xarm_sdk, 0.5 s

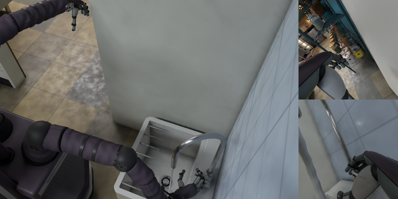R 274 -798 440, 95 8 -30, 20 -89 41, 54, tips 15 8 140, 21 77 141, 4 76 140, -12 78 136, -27 84 120. L 676 -40 846, 0 0 -100, -100 0 0, 114, tips 15 24 137, 21 -109 141, 4 -109 140, -13 -110 136, -28 -111 118. Camera -293 -803 1755, 55 22 -80, 36 -93 0
right.set_servo_cartesian([274.3, -797.7, 439.6, 126.5, -59.4, 62.3])
right.set_gripper_position(402)
right.move_thumb(15.1, 7.5, 139.7)
right.move_index(21.0, 76.5, 140.7)
right.move_middle(4.1, 76.4, 140.4)
right.move_ring(-12.2, 78.2, 136.1)
right.move_little(-27.4, 84.2, 120.2)
left.set_servo_cartesian([675.9, -39.9, 845.8, 179.9, 0.1, -90.1])
left.set_gripper_position(850)
left.move_thumb(15.0, 24.4, 137.4)
left.move_index(21.0, -109.2, 140.6)
left.move_middle(4.0, -109.3, 140.5)
left.move_ring(-12.5, -110.0, 135.9)
left.move_little(-28.1, -111.1, 118.1)

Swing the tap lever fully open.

right.set_servo_cartesian([275.7, -792.3, 432.6, 128.4, -61.0, 61.1])
right.set_gripper_position(403)
right.move_thumb(15.4, 7.6, 139.7)
right.move_index(20.9, 76.7, 140.8)
right.move_middle(4.1, 77.1, 140.6)
right.move_ring(-12.8, 71.0, 134.7)
right.move_little(-28.3, 72.7, 121.3)
left.set_servo_cartesian([676.1, -39.8, 845.8, 180.0, 0.1, -90.0])
